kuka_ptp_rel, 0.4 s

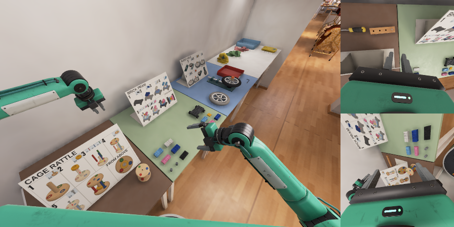R joints 19 37 -31 130 -125 70 -87, 486 -89 1094, 36 66 -66, -48 -48 -74, 104. L joints 89 68 -92 107 76 -76 -101, 598 408 1140, 27 4 -96, 61 -78 14, 23. Torso joints 810. Base. Camera 135 6 1603, 70 4 -71, 6 -100 0

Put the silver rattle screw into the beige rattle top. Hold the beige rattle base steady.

R: PTP_REL {A1 -0.75, A2 -2.04, A3 -7.86, A4 0.31, A5 -6.88, A6 -3.83, A7 -12.75}
L: PTP_REL {A1 -3.06, A2 -6.92, A3 -2.58, A4 -18.99, A5 5.77, A6 2.05, A7 -1.13}
